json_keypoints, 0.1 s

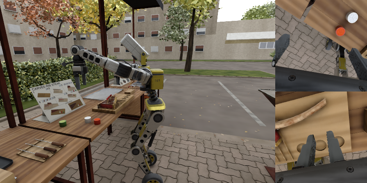R 308 -321 180, 2 -1 -100, -33 -94 0, 22. L 464 419 322, 0 0 -100, 0 -100 0, 110. Base. Camera 152 1340 518, -4 -97 -26, -100 4 -1
{"right": {"points": [305.7, -320.6, 300.4, 314.7, -301.5, 180.5, 300.7, -341.0, 180.4]}, "left": {"points": [464.5, 419.0, 442.3, 464.5, 353.8, 322.4, 464.3, 483.8, 322.2]}, "base": [0.0, 0.0, 0.000]}

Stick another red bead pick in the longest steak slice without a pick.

{"right": {"points": [281.2, -383.4, 300.4, 290.0, -365.1, 180.3, 276.0, -404.5, 180.6]}, "left": {"points": [464.3, 418.9, 442.4, 464.5, 353.8, 322.4, 464.2, 483.8, 322.4]}}
